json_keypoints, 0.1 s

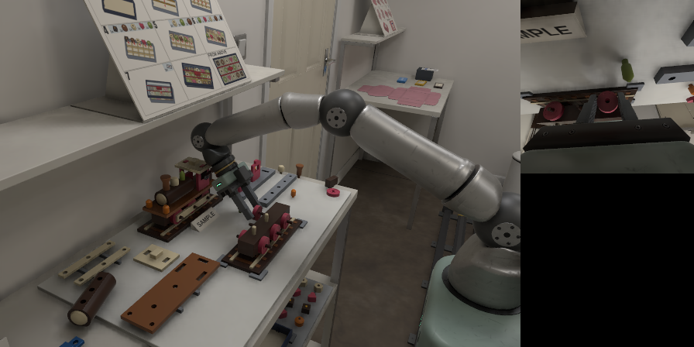R 586 12 48, -64 0 -77, 0 -100 0, 38. Base. Camera 165 837 591, 40 -81 -43, -89 -46 4
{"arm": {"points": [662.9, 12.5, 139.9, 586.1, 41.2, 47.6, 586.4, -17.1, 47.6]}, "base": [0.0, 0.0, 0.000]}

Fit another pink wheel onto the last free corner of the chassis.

{"arm": {"points": [657.2, 11.4, 139.9, 580.4, 37.7, 47.6, 580.6, -15.8, 47.6]}}
